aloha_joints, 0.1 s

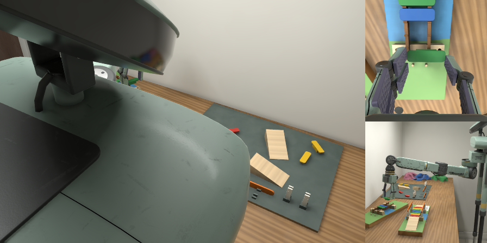R joints -55 100 87 38 93 95 129, 802 432 109, 5 13 -99, 92 -38 0, 57. Torso joints 618. Base. Camera -30 -233 693, 71 38 -60, 49 -87 2
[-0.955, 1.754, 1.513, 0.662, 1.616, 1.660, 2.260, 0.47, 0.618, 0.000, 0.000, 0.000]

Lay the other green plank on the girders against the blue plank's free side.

[-0.956, 1.754, 1.513, 0.663, 1.615, 1.661, 2.259, 0.40, 0.618, 0.000, 0.021, 0.000]
